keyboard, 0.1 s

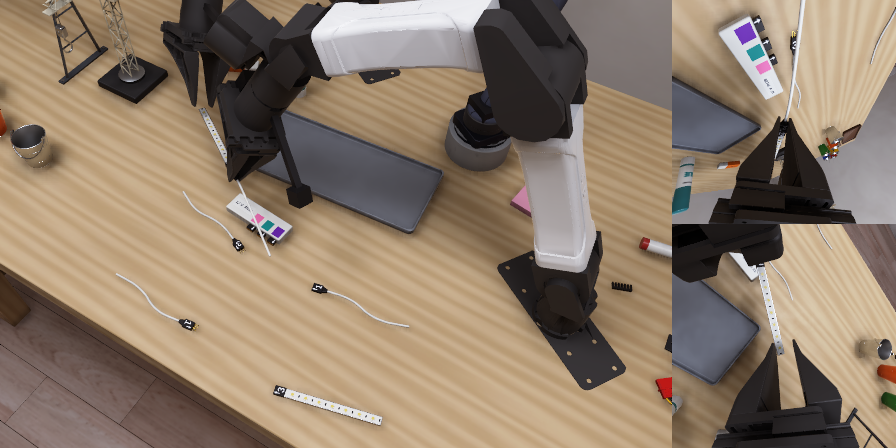R -179 642 681, -18 84 -51, -85 -39 -36, 23. L -122 666 558, -47 87 14, -84 -39 -38, 11. Camera 741, 2 81 58, 100 -2 0

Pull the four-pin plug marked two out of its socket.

R> d1 f1 i1 l2 L> x10
